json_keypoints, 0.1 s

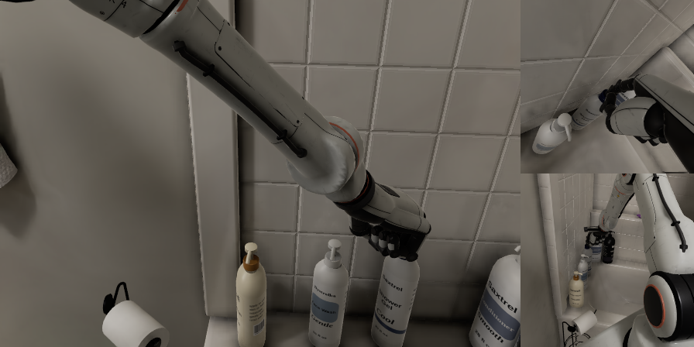R 758 -259 285, 0 1 -100, 97 -25 0, 0, tips 46 111 134, 41 156 173, 8 57 91, -14 54 83, -31 53 77. Camera 200 -602 857, 56 64 -53, 75 -66 0
{"arm": {"points": [757.8, -259.3, 404.9, 748.6, -256.1, 284.8, 768.0, -261.1, 284.9], "thumb": [46.5, 111.1, 134.2], "index": [40.8, 156.4, 172.7], "middle": [7.9, 56.8, 90.8], "ring": [-13.8, 53.8, 83.5], "little": [-31.2, 53.3, 77.0]}}

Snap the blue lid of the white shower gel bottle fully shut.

{"arm": {"points": [752.0, -259.8, 396.5, 742.4, -256.4, 276.5, 761.8, -261.4, 276.5], "thumb": [46.3, 111.1, 134.0], "index": [40.8, 155.9, 171.9], "middle": [7.8, 56.8, 90.7], "ring": [-13.8, 53.9, 83.3], "little": [-31.0, 53.3, 77.0]}}
